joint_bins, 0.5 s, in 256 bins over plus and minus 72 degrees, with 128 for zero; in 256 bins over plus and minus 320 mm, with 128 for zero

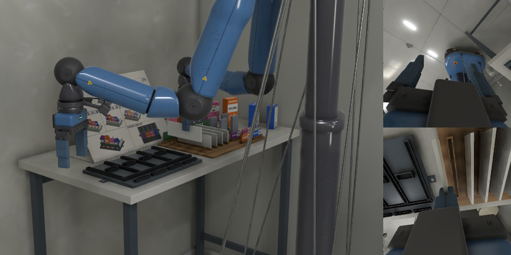R joints 28 -3 102 0 -98 -4, 377 -374 90, 0 -1 -100, -41 -91 0, 5. L joints 15 13 97 0 -110 -15, 494 328 176, 0 0 -100, 0 -100 0, 94. Torso joints 832. Base. Camera -177 1686 640, 24 -94 -25, -97 -25 0

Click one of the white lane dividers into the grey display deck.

92 133 127 128 124 164 1 128 128 128 128 128 128 255 128 128 128 128
